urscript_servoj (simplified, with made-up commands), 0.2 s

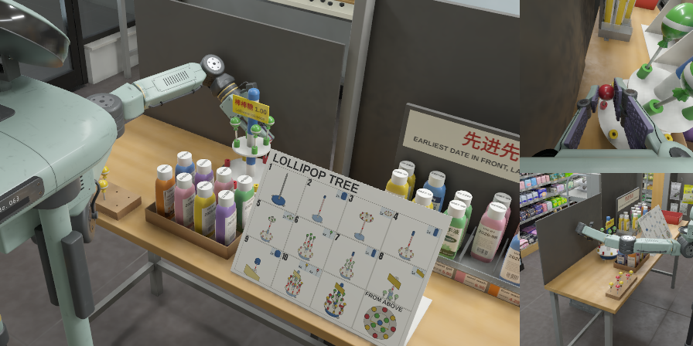R joints -35 94 91 52 34 82 72, 876 -96 128, -8 -80 -59, -99 0 13, 23. Torso joints 618. Base. Camera -383 -745 946, 74 39 -55, 49 -87 4
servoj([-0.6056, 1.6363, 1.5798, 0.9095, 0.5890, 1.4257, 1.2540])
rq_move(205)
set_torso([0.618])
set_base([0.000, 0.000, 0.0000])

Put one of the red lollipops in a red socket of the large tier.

servoj([-0.6026, 1.6355, 1.5811, 0.9060, 0.5905, 1.4267, 1.2541])
rq_move(221)
